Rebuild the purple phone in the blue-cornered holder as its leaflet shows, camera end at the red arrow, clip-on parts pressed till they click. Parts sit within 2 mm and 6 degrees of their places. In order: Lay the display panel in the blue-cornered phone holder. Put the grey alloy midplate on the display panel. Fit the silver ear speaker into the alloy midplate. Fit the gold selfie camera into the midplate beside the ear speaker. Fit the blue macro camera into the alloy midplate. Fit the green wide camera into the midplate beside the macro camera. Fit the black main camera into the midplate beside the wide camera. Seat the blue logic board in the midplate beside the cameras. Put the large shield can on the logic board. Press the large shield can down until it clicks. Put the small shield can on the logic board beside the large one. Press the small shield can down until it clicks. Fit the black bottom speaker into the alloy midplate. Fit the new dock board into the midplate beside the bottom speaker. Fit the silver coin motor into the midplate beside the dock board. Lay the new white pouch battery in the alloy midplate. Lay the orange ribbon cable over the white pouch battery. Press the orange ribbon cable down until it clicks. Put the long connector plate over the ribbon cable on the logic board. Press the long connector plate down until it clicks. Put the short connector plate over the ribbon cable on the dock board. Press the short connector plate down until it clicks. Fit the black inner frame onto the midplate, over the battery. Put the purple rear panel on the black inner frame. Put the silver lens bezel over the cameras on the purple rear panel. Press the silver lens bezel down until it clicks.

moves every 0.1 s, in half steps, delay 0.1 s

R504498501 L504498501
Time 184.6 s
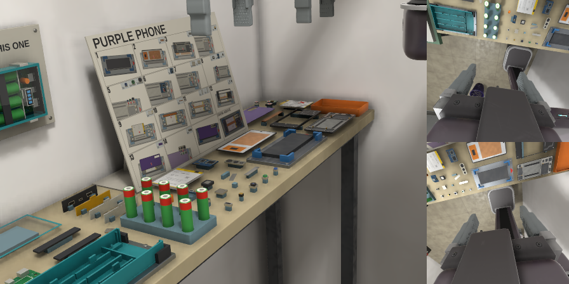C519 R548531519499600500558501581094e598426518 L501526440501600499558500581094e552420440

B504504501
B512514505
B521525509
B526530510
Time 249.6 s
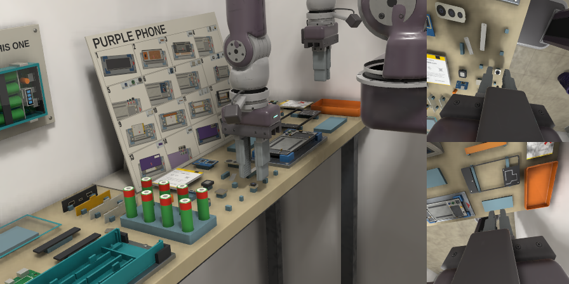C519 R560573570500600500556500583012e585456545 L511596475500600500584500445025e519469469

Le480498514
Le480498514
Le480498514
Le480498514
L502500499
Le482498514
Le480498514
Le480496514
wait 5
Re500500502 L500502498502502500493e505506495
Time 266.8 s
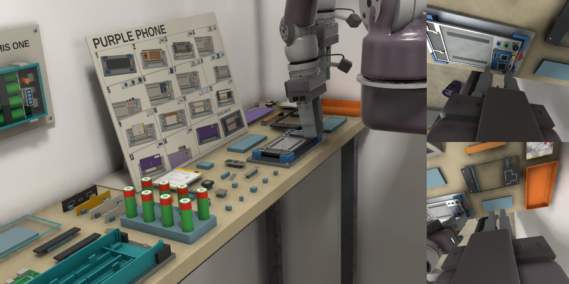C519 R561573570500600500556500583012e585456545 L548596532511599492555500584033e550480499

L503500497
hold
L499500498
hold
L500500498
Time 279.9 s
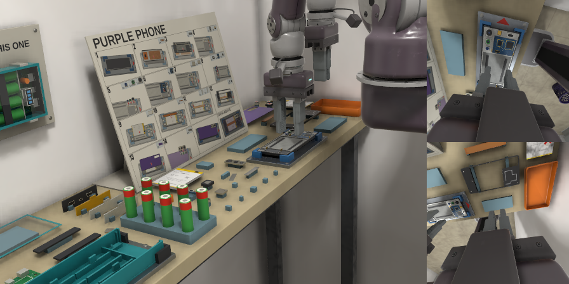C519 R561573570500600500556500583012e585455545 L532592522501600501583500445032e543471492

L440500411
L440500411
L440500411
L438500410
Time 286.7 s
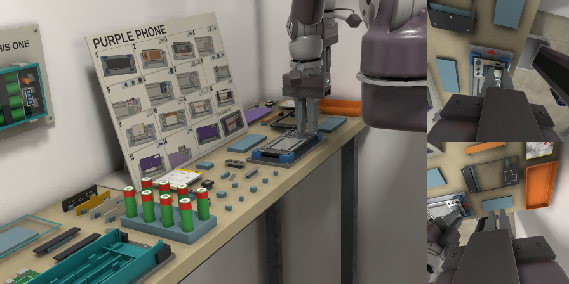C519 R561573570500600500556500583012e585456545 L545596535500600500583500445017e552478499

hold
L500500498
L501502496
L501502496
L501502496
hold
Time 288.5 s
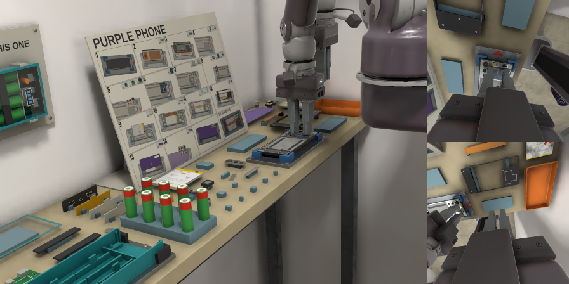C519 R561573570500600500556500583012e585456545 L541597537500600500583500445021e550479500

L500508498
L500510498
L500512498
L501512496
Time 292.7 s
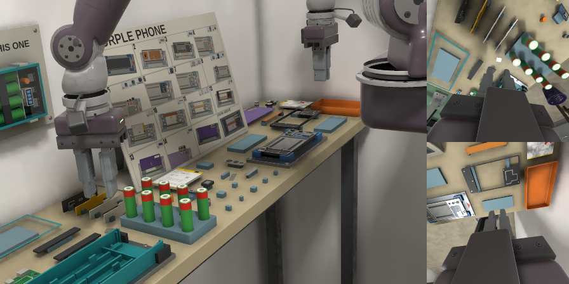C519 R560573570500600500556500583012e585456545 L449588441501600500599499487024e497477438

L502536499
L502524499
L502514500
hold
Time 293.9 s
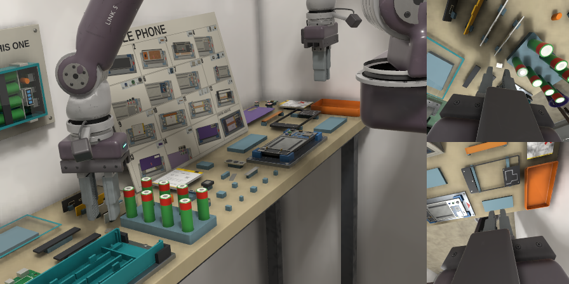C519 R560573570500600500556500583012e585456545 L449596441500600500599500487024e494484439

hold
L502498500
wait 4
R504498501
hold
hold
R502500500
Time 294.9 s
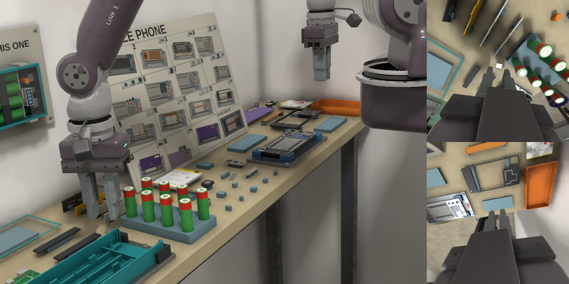C519 R561573570500600500556500583012e585455545 L449596441500600500599500487024e494484439

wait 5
L502504500500500500497
L504510499
L504514499
L502514499
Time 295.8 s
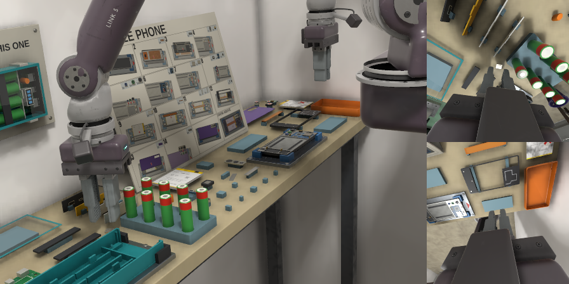C519 R561573570500600500556500583012e585456545 L449597441500600500599500487021e493485439

L502512500
L504512501
L504512499
L502512499
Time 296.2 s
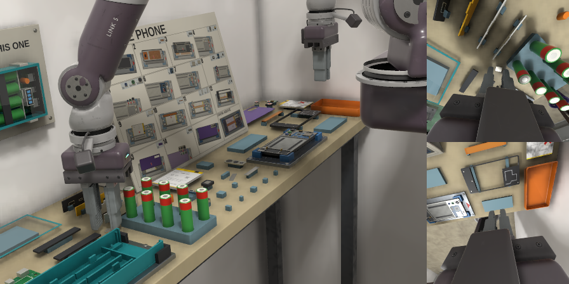C519 R561573570500600500556500583012e585456545 L449601441501600500599499487021e492487439

L502508500
L502504500
hold
hold
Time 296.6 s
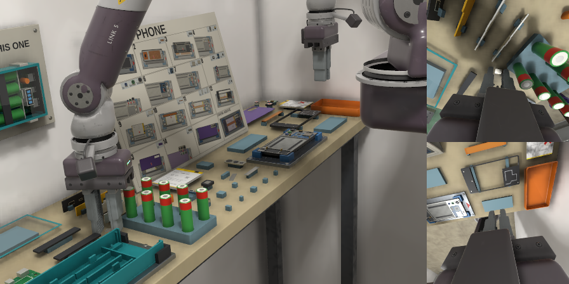C519 R560573570500600500556500583012e585456545 L449603441500600500599500487021e492489439

L502498499500500500488
hold
L502498500
hold
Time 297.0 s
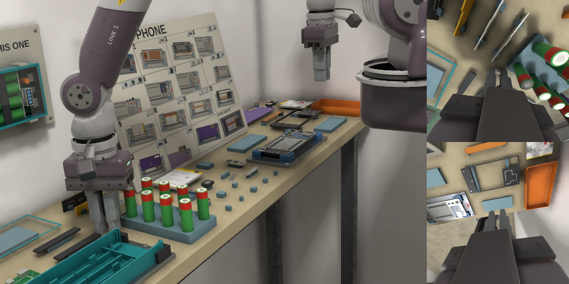C519 R561573570500600500556500583012e585456545 L450603441501600500599499487013e492489439

L502498500500500502495
hold
hold
L502490500
L502476500
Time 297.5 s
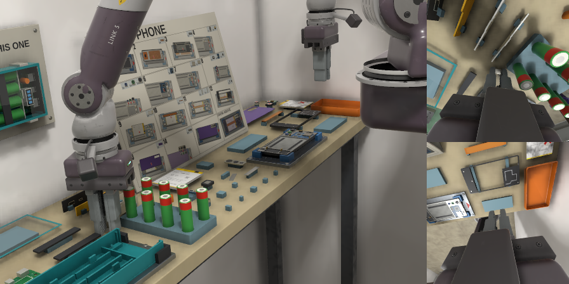C519 R561573570500600500556500583012e585456545 L450603441500600500599500487013e492489439

L502450499
L504428499
L504420501
L504424501500500498500
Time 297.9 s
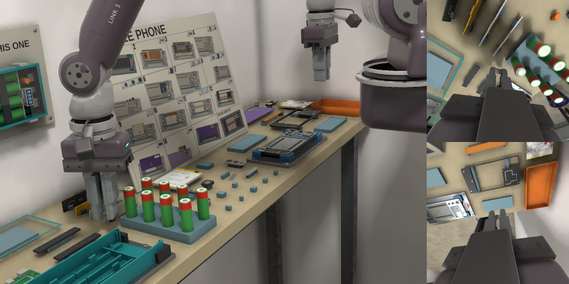C519 R560573570500600500556500583012e585456545 L449593441499600500599501487013e495481439

L506442501500498498500
L509462506500494498500
L521480522500488498500
L538492536500482498500
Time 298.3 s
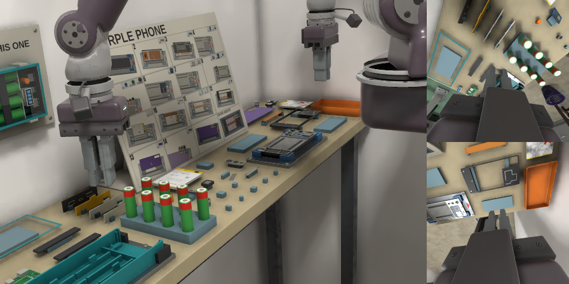C519 R561573570500600500556500583012e585456545 L450581441500600500599500489013e500473439

L553498550500480500500
L563498561502480500500
L566498566502480500500
L568498566500480498500
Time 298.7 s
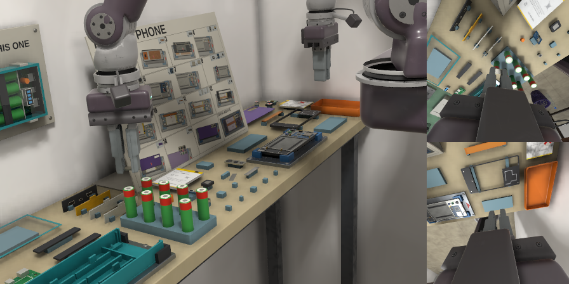C519 R561573570500600500556500583012e585456545 L460580452499600500600501504013e505468445

L566498566500480498500
L566500566502480499500
Re500500498 L566500566502480499500e525484541
L566498564500480498500
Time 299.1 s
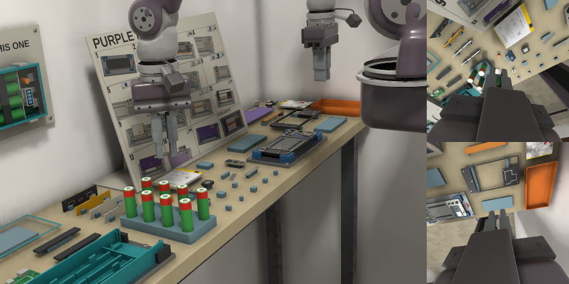C519 R561573570500600500556500583012e585456545 L475580467499600500598501520013e513464454

L566498566500480498500
L566500566502480499500
L566500566502480499500
L566500566502480499500
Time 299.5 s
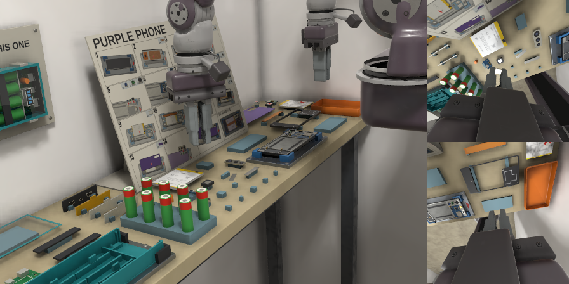C519 R561573570500600500556500583012e585456545 L489580482499600499594501535013e520461463

L566498566502482499500
L566498566500482498500
L566498566500480498500
L564498567502480499500
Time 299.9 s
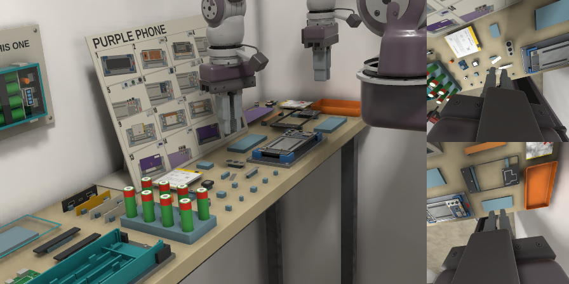C519 R561573570500600500556500583012e585456545 L503580497499600499588501548013e528461472

L564500567502480499500
L566500566502480499500
L566506566503480497500
L564516565503480497500
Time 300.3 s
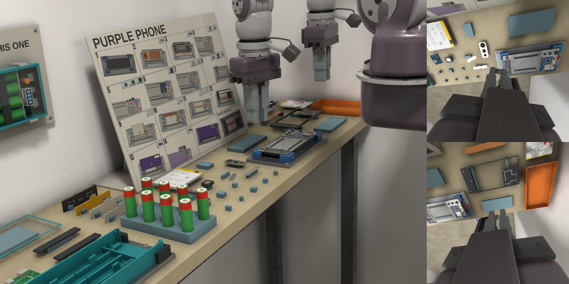C519 R561573570500600500556500583012e585456545 L517580512499600499579502561013e537462481

L564530567502480499500
L564540565502480499500
L561544563502480499500
L552544554502480499500
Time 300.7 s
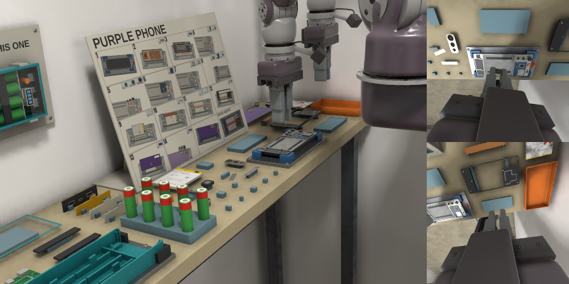C519 R561573570500600500556500583012e585456545 L531587526500600499568501573013e544469491

L543536544502482499500
L530526530502484500500
L518514517502490500500
L509506506502494499500
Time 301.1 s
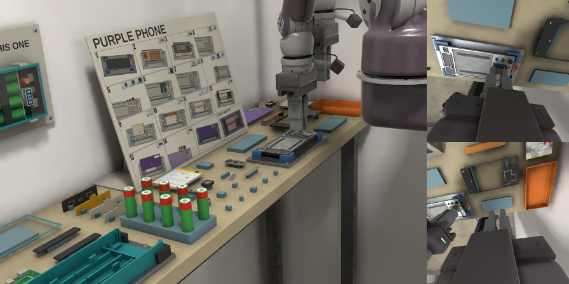C519 R561573571500600500556500583012e585456545 L540595536499600499557501582013e550478499

hold
L500500498500500500500
hold
hold
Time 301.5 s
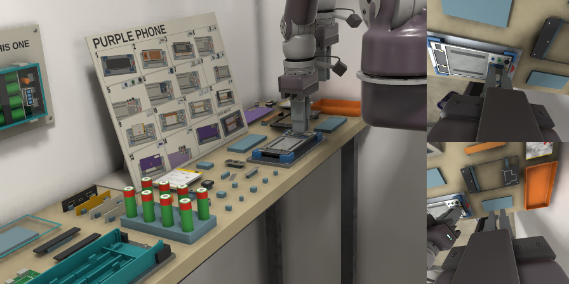C519 R561573570500600500556500583012e585456545 L542596537500600500555500583013e550479500

hold
L500498498
L499498498
hold
hold
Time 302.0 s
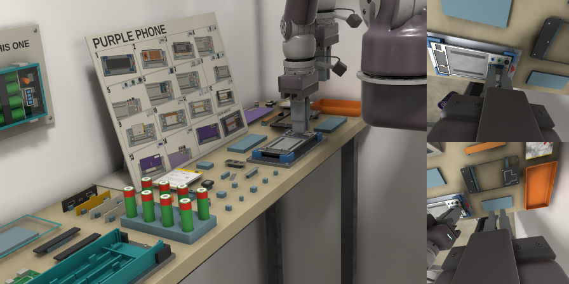C519 R561573571500600500556500583012e585456545 L541596537500600500555500583013e550479500

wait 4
L501500496
L501504496
L501504496
L501502496
hold
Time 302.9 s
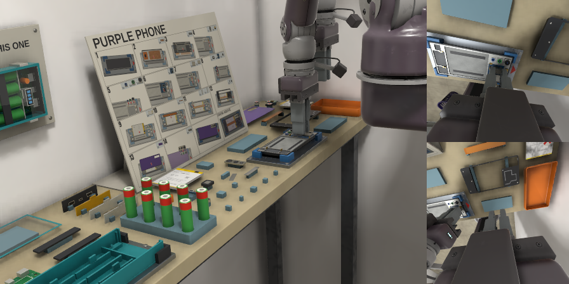C519 R561573571500600500556500583012e585456545 L541597537500600500555500583013e550479500

L501500496500500500510
L501498496500500500504
hold
L500498498
hold
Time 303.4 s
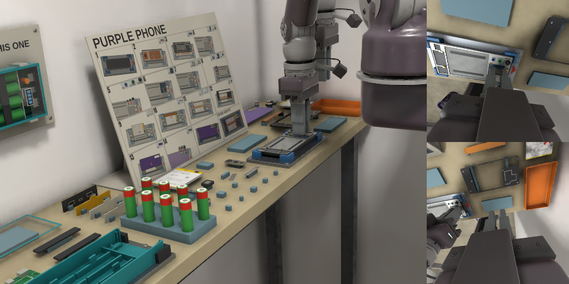C519 R561573571500600500556500583012e585456545 L542597537500600500555500583015e550479500

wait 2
L500496498
L499492496
L492494492
L486498488
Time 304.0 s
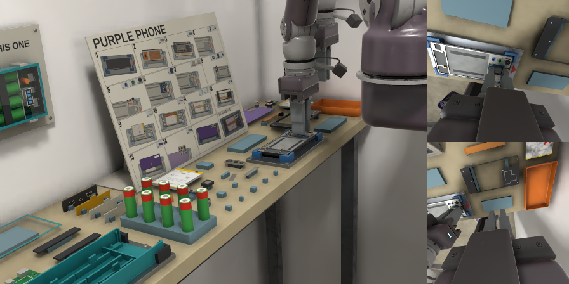C519 R561573571500600500556500583012e585456545 L541596537500600500555500583017e550479500

L486500488
L490500491
L495502495
L500506498
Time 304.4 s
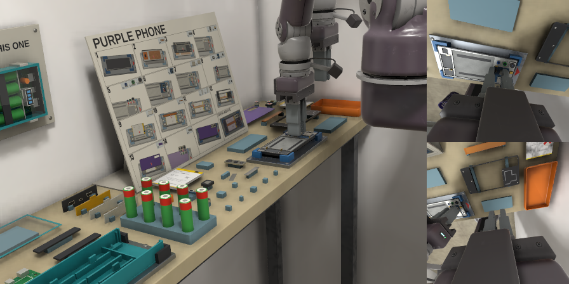C519 R561573571500600500556500583012e585456545 L539596535500600500555500583017e548479499

L502508499
L500508498
L500510498
L500512498
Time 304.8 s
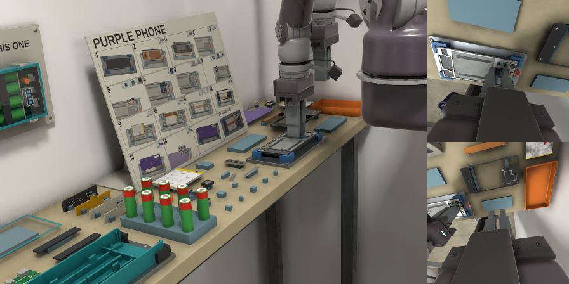C519 R561573570500600500556500583012e585456545 L538597535500600500555500583017e548479500

hold
hold
hold
L500502498
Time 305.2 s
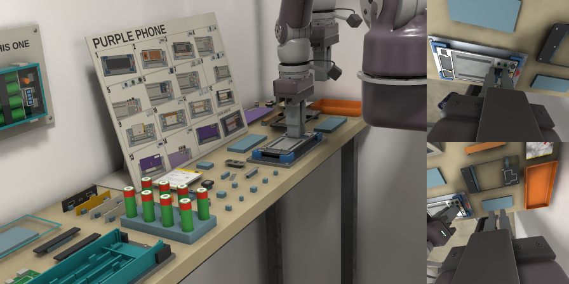C519 R561573570500600500556500583012e585456545 L538597535500600500555500583017e548480500

L500494498
L500488498
L501482496
L501478494
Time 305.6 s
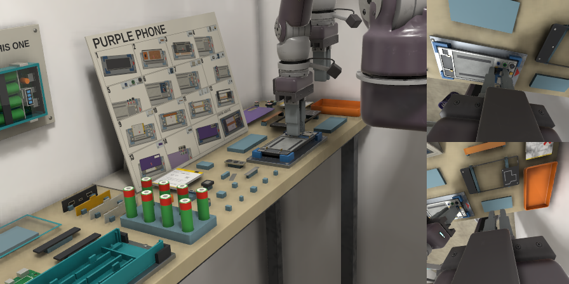C519 R561573571500600500556500583012e585456545 L538596535500600500555500583017e548479499

L496478491500500500518
L483486477
L470494462
L454498445
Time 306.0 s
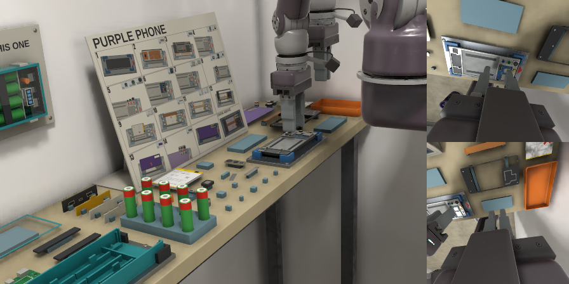C519 R561573571500600500556500583012e585456545 L536593532500600500555500583035e547475497

L443498432
L439498423
L437498422
L437500422
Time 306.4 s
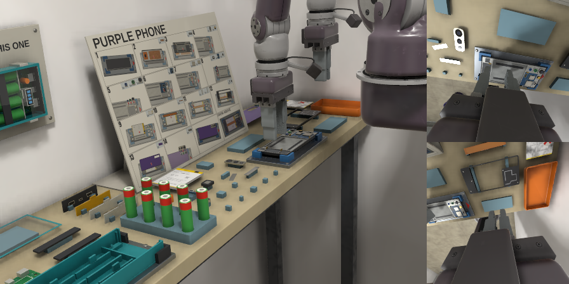C519 R561573570500600500556500583012e585456545 L523592517501600500555499583035e539472490

L438500425
L438500425
L438498425
L439500423
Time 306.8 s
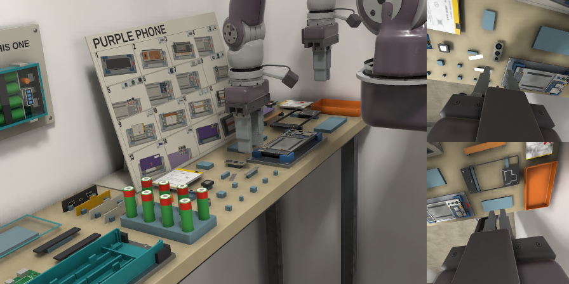C519 R561573570500600500556500583012e585456545 L510592501501600500555499583035e528470481

L438502425
L441508430
L448512437
L459514451
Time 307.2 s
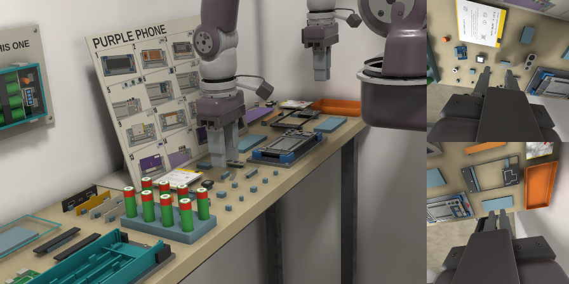C519 R561573570500600500556500583012e585456545 L498593487501600501555499583035e518470471

L470512464
L483508477
L492504490
L499500496500500502500
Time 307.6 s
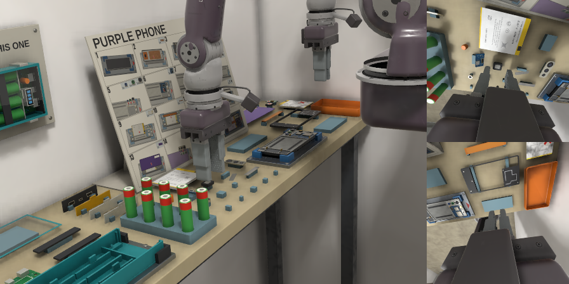C519 R561573570500600500556500583012e585456545 L491596479501600500555499583035e512472466

L500498498
hold
hold
hold
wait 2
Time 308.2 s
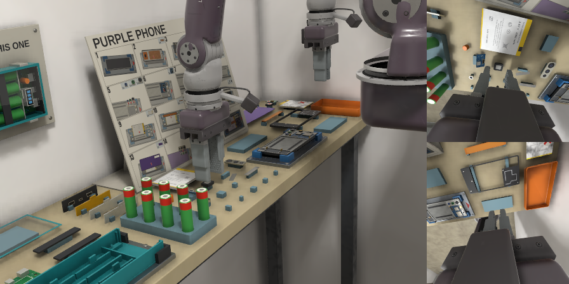C519 R561573570500600500556500583012e585456545 L491596479500600500555500583035e512473466

L502500500
hold
L502498499
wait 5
L502504499500500500493
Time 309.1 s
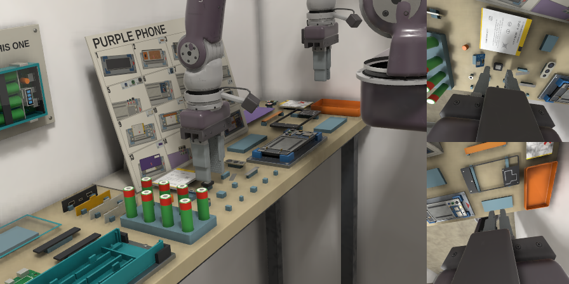C519 R561573570500600500556500583012e585456545 L491596479500600500555500583035e512473466

L502510499
L500514498
L500514498
L502510499
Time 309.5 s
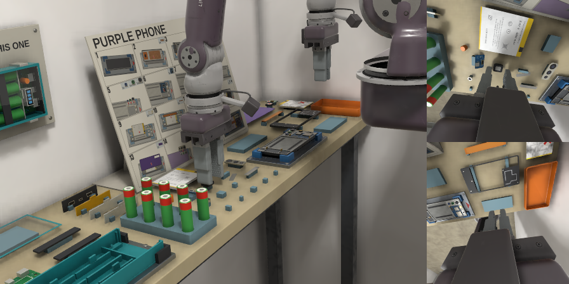C519 R561573570500600500556500583012e585456545 L491598479500600500555500583028e511474467

L502504499
hold
hold
L500498498500500502487
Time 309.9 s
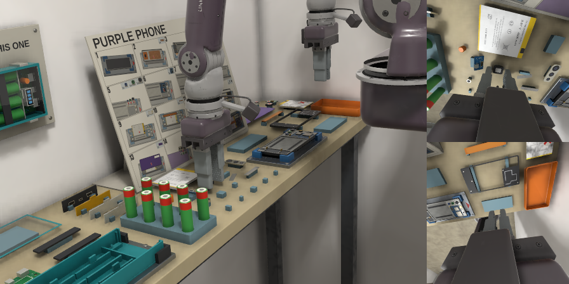C519 R561573570500600500556500583012e585456545 L491600479500600500555500583028e511476467

hold
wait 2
L502500499500500500492
hold
hold
